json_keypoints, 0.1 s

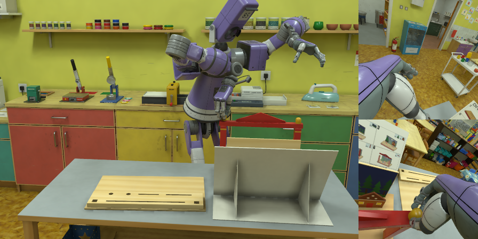R 402 -129 270, 1 1 -100, 57 -82 0, 15, tips 15 30 124, 24 60 125, 6 61 125, -10 43 56. L 477 245 513, 64 -40 -65, -53 -85 0, 96, tips 15 12 123, 21 -106 124, 4 -106 125, -13 -107 122. Base. Camera 1888 -828 704, -92 30 -27, 31 95 0
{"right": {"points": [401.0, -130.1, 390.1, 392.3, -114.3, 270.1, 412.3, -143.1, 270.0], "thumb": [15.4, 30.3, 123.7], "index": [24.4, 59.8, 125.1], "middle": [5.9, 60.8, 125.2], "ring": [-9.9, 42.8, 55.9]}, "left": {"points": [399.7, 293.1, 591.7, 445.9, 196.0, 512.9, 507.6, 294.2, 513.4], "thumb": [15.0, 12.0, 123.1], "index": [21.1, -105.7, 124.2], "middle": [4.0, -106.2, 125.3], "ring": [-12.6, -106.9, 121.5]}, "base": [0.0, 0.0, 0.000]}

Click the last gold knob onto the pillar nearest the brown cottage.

{"right": {"points": [401.0, -130.1, 384.1, 396.6, -120.5, 264.1, 408.0, -136.9, 264.1], "thumb": [19.4, 67.7, 105.8], "index": [20.4, 38.8, 116.1], "middle": [5.5, 43.1, 116.1], "ring": [-9.9, 42.8, 56.3]}, "left": {"points": [399.8, 293.1, 591.6, 446.0, 196.0, 512.8, 507.7, 294.2, 513.3]}}
